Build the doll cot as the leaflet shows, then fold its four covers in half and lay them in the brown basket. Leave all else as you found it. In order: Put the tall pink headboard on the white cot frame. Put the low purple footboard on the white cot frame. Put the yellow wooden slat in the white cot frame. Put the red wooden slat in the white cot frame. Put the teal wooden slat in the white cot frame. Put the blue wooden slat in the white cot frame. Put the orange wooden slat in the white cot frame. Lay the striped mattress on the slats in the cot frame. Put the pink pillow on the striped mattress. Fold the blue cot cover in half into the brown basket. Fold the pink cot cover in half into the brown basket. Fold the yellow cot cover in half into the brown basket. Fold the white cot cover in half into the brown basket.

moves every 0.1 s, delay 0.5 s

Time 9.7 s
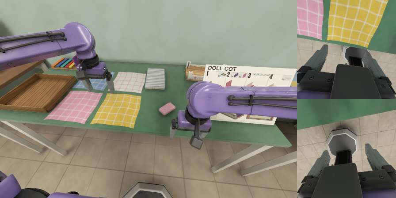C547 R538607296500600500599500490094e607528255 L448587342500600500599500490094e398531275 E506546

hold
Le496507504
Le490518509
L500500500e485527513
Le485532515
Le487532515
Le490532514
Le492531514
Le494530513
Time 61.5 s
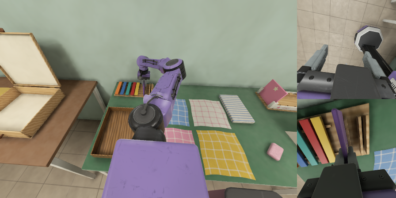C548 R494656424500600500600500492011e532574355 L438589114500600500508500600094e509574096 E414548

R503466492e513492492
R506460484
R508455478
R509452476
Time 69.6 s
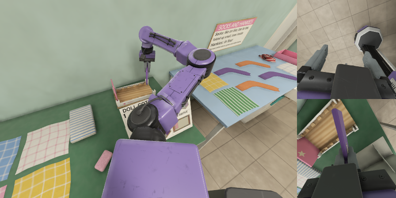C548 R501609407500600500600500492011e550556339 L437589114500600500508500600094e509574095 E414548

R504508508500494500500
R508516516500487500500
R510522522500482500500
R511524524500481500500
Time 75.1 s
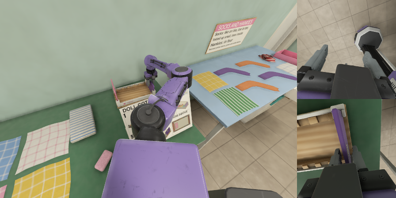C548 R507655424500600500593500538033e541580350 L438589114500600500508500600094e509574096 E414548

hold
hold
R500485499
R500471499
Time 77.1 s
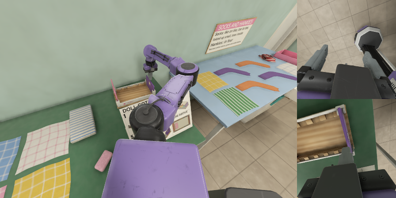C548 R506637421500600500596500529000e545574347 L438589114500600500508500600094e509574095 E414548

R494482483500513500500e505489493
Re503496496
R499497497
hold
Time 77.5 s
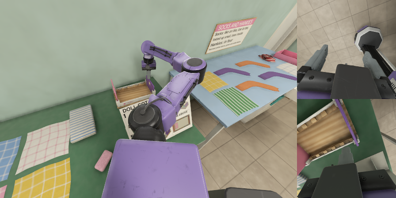C548 R503627413500600500600500507000e548567344 L438589114500600500508500600094e509574096 E414548

hold
hold
B500500503
R500500500 B500500513
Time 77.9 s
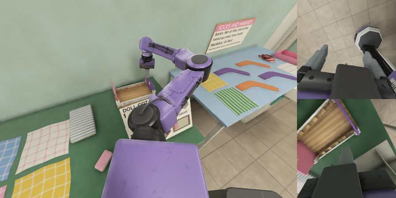C548 R501622408500600500600500493000e551562341 L438589114500600500508500600094e509574096 E414548

B500500529
R498500500 L501500499 B500500544
B500500556
B500500564
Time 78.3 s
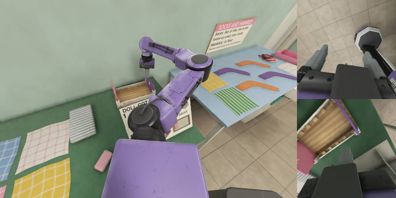C548 R501621408500600500600500493000e551562340 L438589114500600500508500600094e509574096 E414548

R499500499 B500500571
R499500500 L501500500 B500500574
B500500573
B500500569
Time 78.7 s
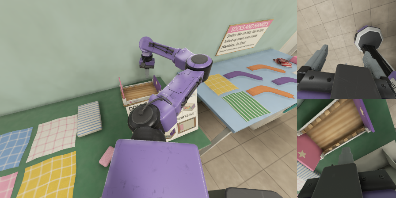C548 R501622408500600500600500493000e550562340 L438589114500600500508500600094e509574095 E414548

B500500562
R501500500 B500500552
L499500500 B500500539
R502500500 B500500525
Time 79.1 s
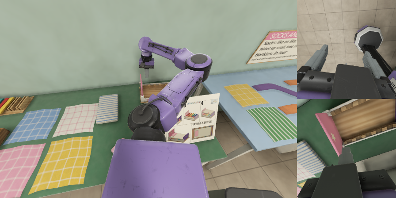C548 R500622408500600500600500493000e553562340 L438589114500600500508500600094e506574096 E414548

B500500511
R502500500 L499500501 B503500502
B508500499
B513500499
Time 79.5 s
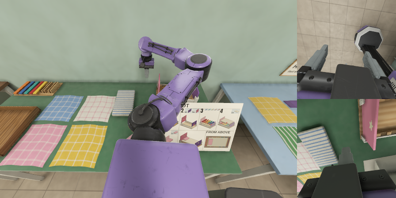C548 R500621408500600500600500493000e552562340 L438589114500600500508500600094e508574096 E414548

B518500500
B524500500
B530500501
B535500501
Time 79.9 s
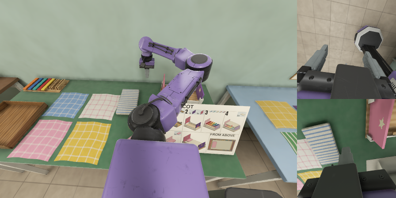C548 R500621408500600500600500493000e550562341 L438589114500600500508500600094e509574096 E414548

B539500501
B544500501
B548500501
B552500501
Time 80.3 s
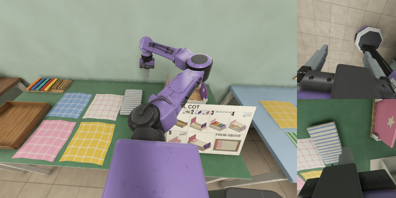C548 R500621408500600500600500493000e552562340 L438589114500600500508500600094e511574096 E414548

B556500501
B560500501
B564500502
B567500502
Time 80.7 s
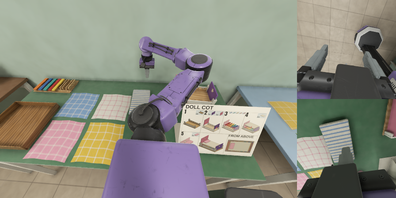C548 R500621408500600500600500493000e553562340 L438589114500600500508500600094e511574095 E414548

B569500502
B570500501
B572500502
B574500502
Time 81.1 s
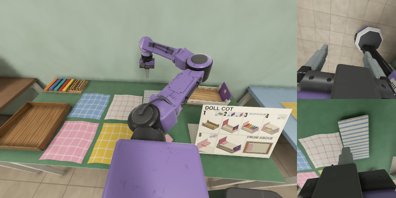C548 R500621408500600500600500493000e554562340 L438589114500600500508500600094e512574095 E414548

B575500502
B575500501
B576500502
B576500502
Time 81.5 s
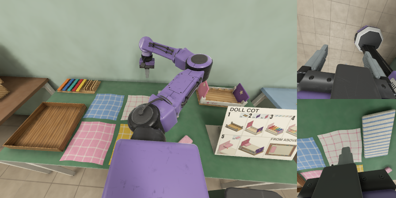C548 R501621408500600500600500493000e551562341 L438589114500600500508500600094e509574096 E414548

B575500502
B573500501
B572500502
B570500502
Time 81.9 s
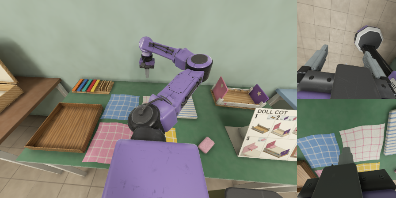C548 R501621408500600500600500493000e555562340 L438589114500600500508500600094e514574095 E414548

B568500502
B565500501
B562500501
B558500501
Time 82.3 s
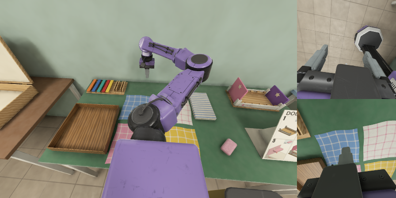C548 R501621408500600500600500493000e555562340 L438589114500600500508500600094e513574095 E414548

B555500501
B551500501
B547500501
B542500501
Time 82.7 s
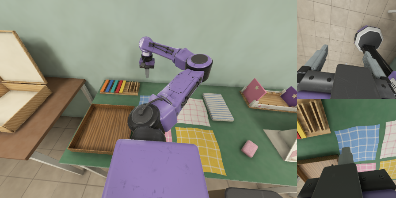C548 R501621408500600500600500493000e554562340 L438589114500600500508500600094e513574095 E414548

B538500501
B533500501
B527500501
B522500501
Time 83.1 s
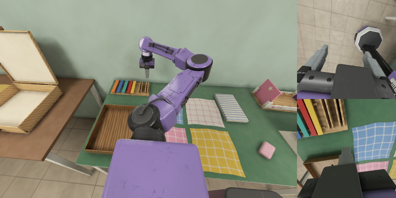C548 R501621408500600500600500493000e553562340 L438589114500600500508500600094e512574095 E414548

B517500500
B511500500
B505500500
hold
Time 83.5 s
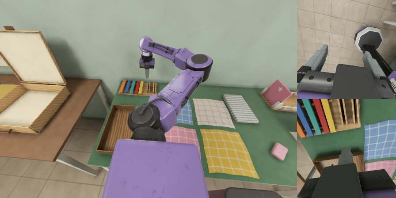C548 R501621408500600500600500493000e552562340 L438589114500600500508500600094e511574095 E414548

hold
hold
hold
hold
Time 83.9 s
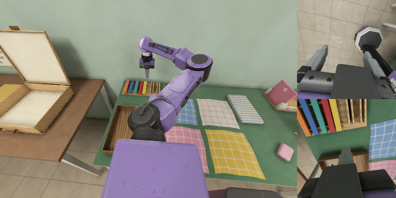C548 R501621408501600500600499493000e551562341 L438589114500600500508500600094e510574096 E414548

hold
hold
R498514509
R495529519
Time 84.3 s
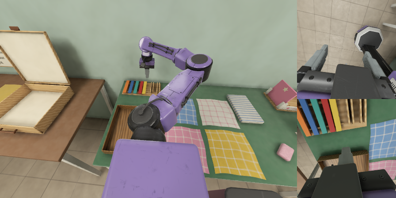C548 R501621408500600500600500493000e550562341 L438589114500600500508500600094e509574096 E414548

R493541527
R493544529500501500500
R493544529
R494543528e475521519
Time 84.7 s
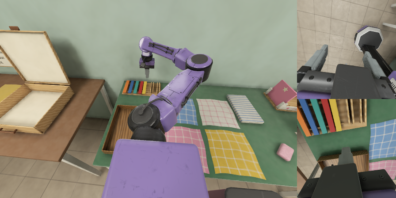C548 R501622408500600500600500493000e550562341 L438589114500600500508500600094e509574096 E414548

R493542528e472522519
R493543529501501500500
R493544529
R493543527
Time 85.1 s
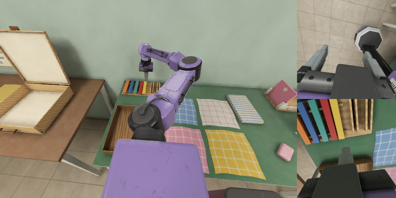C548 R499635416500600499600500492000e545567346 L438589114500600500508500600094e509574095 E414548

R495535520
R498526511
R500520504
R501517501
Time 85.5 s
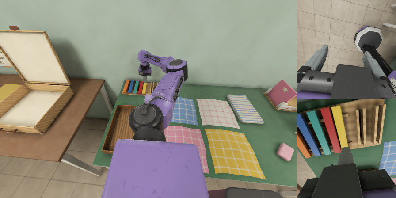C548 R496650426500600499600500492000e535574354 L438589114500600500508500600094e509574096 E414548

R500512500
hold
hold
hold
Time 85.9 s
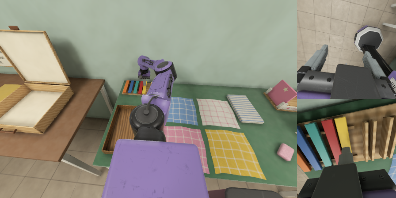C548 R495662432500600499600500491000e523579358 L438589114500600500508500600094e509574095 E414548

hold
R500503500
R500506500
R500507500
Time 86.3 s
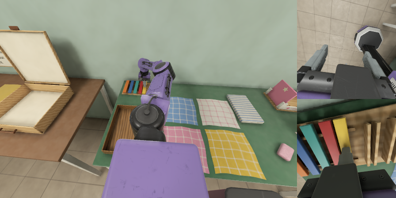C548 R495665432500600500600500491000e521580359 L438589114500600500508500600094e509574095 E414548

R500506500
R500505500
hold
R500506500
hold
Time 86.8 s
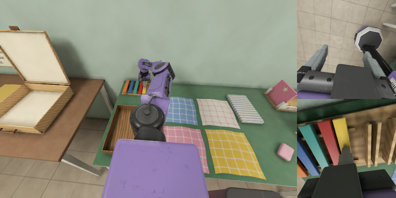C548 R495667432500600500600500491000e521580359 L438589114500600500508500600094e509574096 E414548

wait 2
R500504500
R501503500
R502503500
R504503500
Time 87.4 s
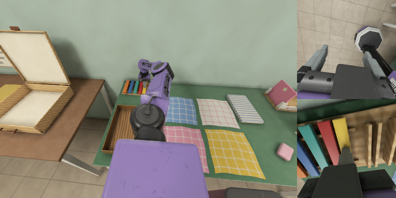C548 R495667433500600500600500491000e520581360 L438589114500600500508500600094e509574096 E414548

R506503500
R509503499
R509503500
R508503500
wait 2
